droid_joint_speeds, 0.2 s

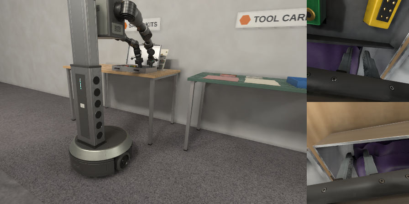R joints 76 -9 -129 25 -44 19 48, 712 -82 824, 25 10 -96, -97 -4 -26, 24. L joints 76 -12 -133 25 -44 19 58, 708 58 824, 26 -8 -96, 96 4 26, 24. Torso joints 804. Base. Camera -963 -1070 1007, 84 47 -28, 50 -87 4

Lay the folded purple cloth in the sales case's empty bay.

[0.33, 0.30, 0.41, 0.74, -0.24, -0.42, 0.02, 0.78, 0.36, 0.27, 0.42, 0.73, -0.24, -0.40, 0.02, 0.78, 0.001, 0.000, 0.000, 0.00]
